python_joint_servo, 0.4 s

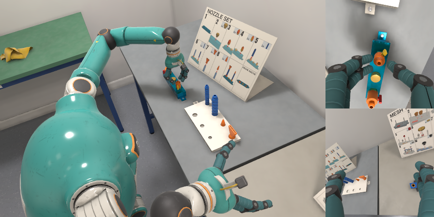R joints 25 79 51 139 -90 89 -26, 388 -320 329, 83 25 -50, 2 -91 -42, 126, tips 0 -75 146, 12 74 147, -12 74 147. L joints 80 82 -52 105 -85 95 -131, 470 332 90, 1 0 -100, -99 -11 -1, 25, tips 0 22 145, 12 -21 146, -12 -20 146. Torso joints 448. Base. Camera 175 -558 885, 15 68 -72, 92 -36 -14
right.servo_j([0.435, 1.381, 0.889, 2.424, -1.569, 1.545, -0.452])
right.gripper.move(0.126)
right.move_thumb(0.000, -0.075, 0.146)
right.move_index(0.012, 0.074, 0.147)
right.move_middle(-0.012, 0.074, 0.147)
left.servo_j([1.390, 1.430, -0.911, 1.826, -1.483, 1.651, -2.289])
left.gripper.move(0.025)
left.move_thumb(0.000, 0.022, 0.145)
left.move_index(0.012, -0.021, 0.146)
left.move_middle(-0.012, -0.020, 0.146)
torso.move(0.448)
base.move(0.000, 0.000, 0.000)

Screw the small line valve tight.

right.servo_j([0.436, 1.383, 0.889, 2.424, -1.569, 1.545, -0.452])
left.servo_j([1.394, 1.425, -0.913, 1.824, -1.483, 1.655, -1.385])
left.gripper.move(0.028)
left.move_thumb(0.000, 0.023, 0.145)
left.move_index(0.012, -0.022, 0.146)
left.move_middle(-0.012, -0.022, 0.147)
